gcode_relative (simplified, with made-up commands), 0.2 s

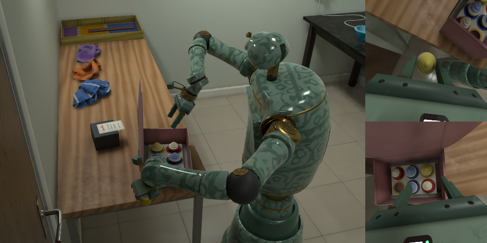R 461 -94 176, 49 13 -86, 24 -97 -1, 74. L 527 295 119, 24 -42 -88, -86 -50 1, 48. Base. Camera 362 1265 1083, 3 -83 -56, -100 -5 1

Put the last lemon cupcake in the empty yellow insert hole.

T1 G91 G1 X-0.3 Y-0.4 Z0.1
T2 G91 G1 X-0.3 Y-0.4 Z0.3 A0.0 B0.0 C0.0 S46.7
M100 (base) -17.4 -35.5 3.4
